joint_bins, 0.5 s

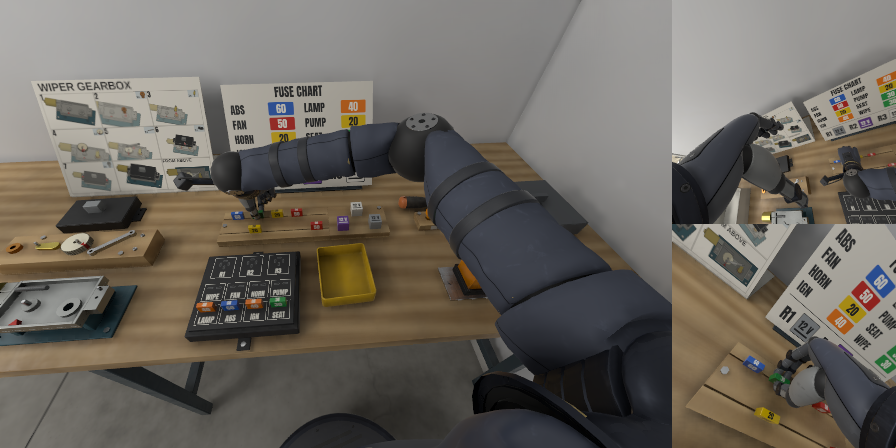R joints 93 9 -105 77 57 -75 93, 641 -2 39, 0 0 -100, 96 -27 0, 4, tips 15 37 124, 24 56 125, 6 56 125, -10 40 64, -21 39 57. L joints 135 7 -87 43 93 -98 37, 587 60 523, 0 0 -100, -100 0 0, 96, tips 15 12 123, 21 -106 124, 4 -106 125, -13 -107 122, -28 -104 102. Torso joints 654. Base. Head -20 47. Camera 125 -27 506, 64 -23 -73, -34 -94 0

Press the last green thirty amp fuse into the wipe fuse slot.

138 129 132 134 136 120 126 0 128 129 128 128 127 128 128 127 128 128 128 125 128 128 126 128 130 128 132 128 128 130 255 128 128 128 128 128 128 128 128 128 128 128 128 128 128 128 130 128 128 128 128 128
